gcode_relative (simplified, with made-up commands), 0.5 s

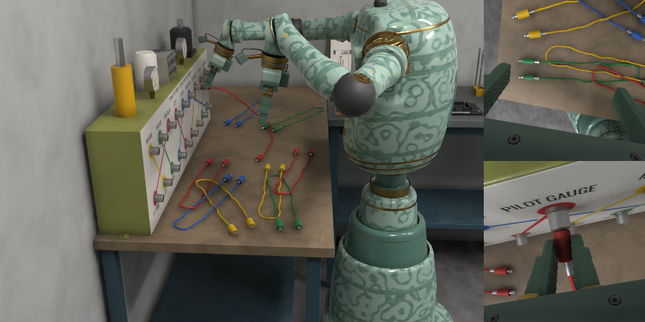R 619 -195 1038, 47 1 -88, 0 -100 -2, 16. L 371 328 1112, 18 0 -98, 0 -100 0, 110. Base. Camera 240 1773 1586, 12 -91 -39, -99 -12 -3

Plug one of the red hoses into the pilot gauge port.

T1 G91 G1 X14.7 Y0.0 Z0.6 A-0.1 B0.6 C0.1 S0.0
T2 G91 G1 X-0.4 Y0.0 Z0.1
M100 (base) -0.8 0.0 -0.1
